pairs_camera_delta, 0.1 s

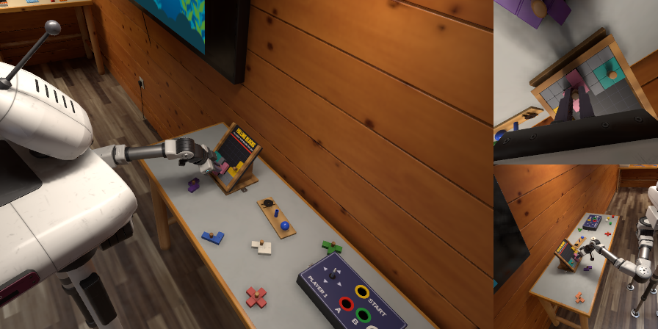R -121 13 1363, 45 32 84, -30 -82 48, 12. Base. Camera 1006, 8 -75 -66

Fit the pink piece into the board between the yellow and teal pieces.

position x=+2 y=+0 z=+1 rotation rx=+0.4 ry=-0.1 rz=-0.6 grip=-12 | base forward=+0 left=+0 turn_left=+0.0
